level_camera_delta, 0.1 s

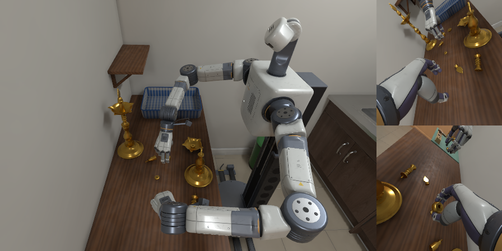R -76 771 663, -1 100 0, -17 0 -99, 29, tips 16 24 124, 24 68 125, 6 67 125, -10 43 56, -22 41 51. L -46 724 361, -1 100 4, 38 4 -92, 62, tips 15 -8 124, 24 -85 125, 6 -85 126, -10 -40 66, -22 -40 59. Base. Camera 1721, 2 64 76, 100 -4 0

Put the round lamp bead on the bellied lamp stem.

R552463501500472499485t501513497i499493499m500493498r500500500l500500500 L500500500500500500499t500500500i500499500m500500500r500500500l500500500 B500500500
